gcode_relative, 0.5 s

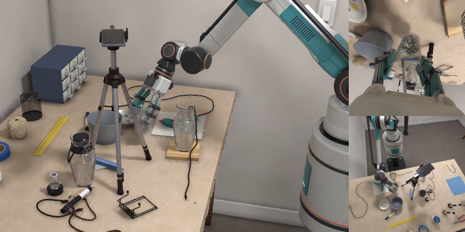R 751 -114 136, 37 44 -82, -77 64 0, 70. Camera 300 1512 1017, 17 -87 -47, -98 -21 3

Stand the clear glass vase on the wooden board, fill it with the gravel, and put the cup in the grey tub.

G91 G1 X-38.1 Y-17.5 Z32.1 A-9.4 B3.6 C8.1 S59.9
